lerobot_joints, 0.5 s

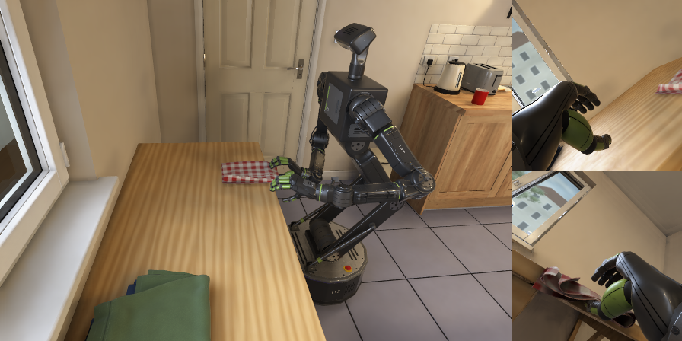R joints -2 3 -67 81 -121 -75 111, 357 59 811, 98 -1 -21, 21 1 98, 32, tips 15 24 124, 21 70 125, 4 71 125, -12 71 122, -28 73 109. L joints -37 49 30 112 136 -28 -82, 410 383 914, 67 -33 -66, -60 29 -75, 54, tips 15 -12 124, 21 -82 125, 4 -82 125, -13 -82 121, -28 -84 109. Torso joints 393. Base. Camera 690 1320 1574, -17 -85 -51, -99 16 5
{"right_j1.pos": -2.1, "right_j2.pos": 2.8, "right_j3.pos": -67.0, "right_j4.pos": 80.9, "right_j5.pos": -121.0, "right_j6.pos": -75.5, "right_j7.pos": 110.9, "right_grip.pos": 33, "right_thumb_x.pos": 15.1, "right_thumb_y.pos": 23.7, "right_thumb_z.pos": 124.2, "right_index_x.pos": 21.0, "right_index_y.pos": 70.4, "right_index_z.pos": 125.1, "right_middle_x.pos": 3.9, "right_middle_y.pos": 70.5, "right_middle_z.pos": 125.1, "right_ring_x.pos": -12.4, "right_ring_y.pos": 71.0, "right_ring_z.pos": 121.7, "right_little_x.pos": -27.9, "right_little_y.pos": 73.0, "right_little_z.pos": 109.2, "left_j1.pos": -37.0, "left_j2.pos": 48.6, "left_j3.pos": 30.3, "left_j4.pos": 111.9, "left_j5.pos": 135.9, "left_j6.pos": -27.9, "left_j7.pos": -81.9, "left_grip.pos": 57, "left_thumb_x.pos": 15.0, "left_thumb_y.pos": -12.2, "left_thumb_z.pos": 124.2, "left_index_x.pos": 21.3, "left_index_y.pos": -81.7, "left_index_z.pos": 125.1, "left_middle_x.pos": 4.0, "left_middle_y.pos": -81.6, "left_middle_z.pos": 125.2, "left_ring_x.pos": -12.9, "left_ring_y.pos": -82.0, "left_ring_z.pos": 121.5, "left_little_x.pos": -28.1, "left_little_y.pos": -84.2, "left_little_z.pos": 109.3, "t1.pos": 392.8, "forward.pos": 0.0, "left.pos": 0.0, "turn_left.pos": 0.0}

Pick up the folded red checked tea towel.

{"right_j1.pos": -2.1, "right_j2.pos": 2.8, "right_j3.pos": -67.0, "right_j4.pos": 80.9, "right_j5.pos": -121.0, "right_j6.pos": -75.5, "right_j7.pos": 110.9, "right_grip.pos": 6, "right_thumb_x.pos": 16.2, "right_thumb_y.pos": 38.3, "right_thumb_z.pos": 121.0, "right_index_x.pos": 21.0, "right_index_y.pos": 61.5, "right_index_z.pos": 124.3, "right_middle_x.pos": 3.9, "right_middle_y.pos": 63.7, "right_middle_z.pos": 124.7, "right_ring_x.pos": -12.4, "right_ring_y.pos": 64.4, "right_ring_z.pos": 121.7, "right_little_x.pos": -28.0, "right_little_y.pos": 66.4, "right_little_z.pos": 109.2, "left_j1.pos": -37.0, "left_j2.pos": 48.6, "left_j3.pos": 30.3, "left_j4.pos": 111.9, "left_j5.pos": 135.9, "left_j6.pos": -27.9, "left_j7.pos": -81.9, "left_grip.pos": 57, "left_thumb_x.pos": 15.2, "left_thumb_y.pos": -12.7, "left_thumb_z.pos": 124.1, "left_index_x.pos": 21.3, "left_index_y.pos": -81.9, "left_index_z.pos": 125.1, "left_middle_x.pos": 4.0, "left_middle_y.pos": -81.8, "left_middle_z.pos": 125.3, "left_ring_x.pos": -12.8, "left_ring_y.pos": -81.4, "left_ring_z.pos": 121.5, "left_little_x.pos": -27.9, "left_little_y.pos": -83.4, "left_little_z.pos": 109.2, "t1.pos": 392.8, "forward.pos": -0.1, "left.pos": 0.0, "turn_left.pos": 0.0}
